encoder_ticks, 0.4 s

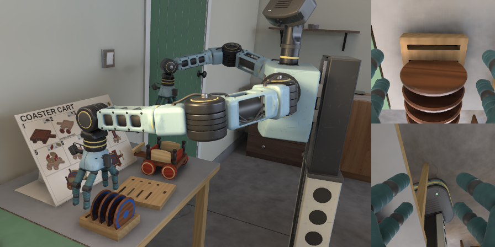R joints 110 35 -120 78 -71 76 -37, 561 -223 158, 1 -1 -100, -30 -95 0, 47, tips 19 -32 131, 19 32 131, -19 31 131, -19 -31 131. L joints 82 62 -90 72 -91 82 -89, 527 437 87, 0 0 -100, -17 -99 0, 101, tips 19 58 131, 19 -59 131, -19 -59 131, -19 59 131. Torso joints 684. Base. Camera 91 1117 533, 26 -92 -28, -96 -28 5
3300,2451,686,2934,1244,2918,1631,47,19,-32,131,19,32,131,-19,31,131,-19,-31,131,2986,2752,1019,2871,1010,2981,1032,101,19,58,131,19,-59,131,-19,-59,131,-19,59,131,684,0,0,2048

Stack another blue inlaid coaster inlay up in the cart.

3300,2452,686,2934,1244,2918,1632,47,19,-32,131,19,32,131,-19,31,131,-19,-31,131,2953,2744,1012,2860,1006,2940,1030,101,19,58,131,19,-59,131,-19,-58,131,-19,58,131,684,0,0,2048
